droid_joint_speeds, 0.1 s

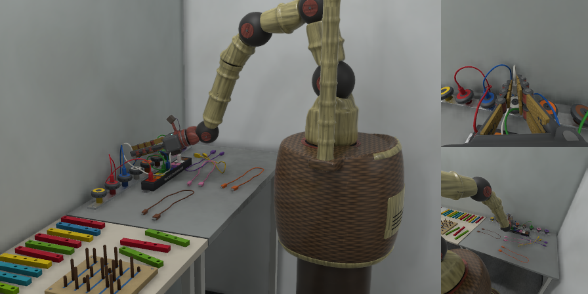R joints 2 15 83 59 149 52 12, 748 87 111, 87 37 -31, 39 -92 0, 11. Torso joints 294. Base. Camera -621 1695 734, 51 -81 -28, -85 -53 0

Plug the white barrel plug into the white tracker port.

[-0.02, 0.07, 0.04, -0.06, 0.12, 0.08, -0.05, 1.00, 0.000, 0.000, 0.000, 0.00]
